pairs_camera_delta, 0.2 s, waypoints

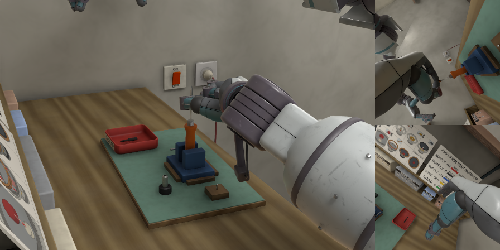R -161 -261 1015, -2 93 37, -84 19 -51, 119, tips 21 -14 152, 30 130 154, 6 130 155. L 5 -52 907, -77 -10 63, -63 28 -72, 0, tips 25 -47 133, 28 -67 135, 9 -56 78. Camera 451, 2 -93 -37

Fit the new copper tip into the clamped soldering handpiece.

L: position x=-1 y=+5 z=+3 grip=+1 thumb thumb_x=+0 thumb_y=-4 thumb_z=-2 index index_x=+1 index_y=+4 index_z=-3 middle middle_x=+0 middle_y=+0 middle_z=+0
